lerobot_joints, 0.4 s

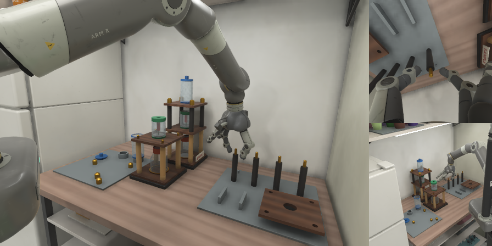R joints 6 55 23 69 -36 55 -86, 799 98 139, 20 7 -98, -1 100 7, 45, tips 0 -36 176, 30 125 157, 0 33 178, -30 124 157. Torso joints 801. Base. Camera 187 -419 417, 56 80 -21, 82 -57 2
{"j1.pos": 6.1, "j2.pos": 55.4, "j3.pos": 22.7, "j4.pos": 69.0, "j5.pos": -36.2, "j6.pos": 55.1, "j7.pos": -86.0, "grip.pos": 30, "thumb_x.pos": 0.0, "thumb_y.pos": -36.0, "thumb_z.pos": 175.9, "index_x.pos": 30.3, "index_y.pos": 124.9, "index_z.pos": 156.8, "middle_x.pos": 0.0, "middle_y.pos": 32.8, "middle_z.pos": 178.2, "ring_x.pos": -30.3, "ring_y.pos": 124.5, "ring_z.pos": 157.1, "t1.pos": 801.2, "forward.pos": 0.0, "left.pos": 0.0, "turn_left.pos": 0.0}

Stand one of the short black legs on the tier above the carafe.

{"j1.pos": 6.0, "j2.pos": 56.4, "j3.pos": 22.4, "j4.pos": 69.4, "j5.pos": -36.1, "j6.pos": 53.5, "j7.pos": -85.2, "grip.pos": 20, "thumb_x.pos": 0.0, "thumb_y.pos": -28.2, "thumb_z.pos": 175.8, "index_x.pos": 30.3, "index_y.pos": 125.7, "index_z.pos": 156.6, "middle_x.pos": 0.0, "middle_y.pos": 24.8, "middle_z.pos": 178.2, "ring_x.pos": -30.3, "ring_y.pos": 124.5, "ring_z.pos": 157.0, "t1.pos": 801.2, "forward.pos": 0.0, "left.pos": 0.0, "turn_left.pos": 0.0}
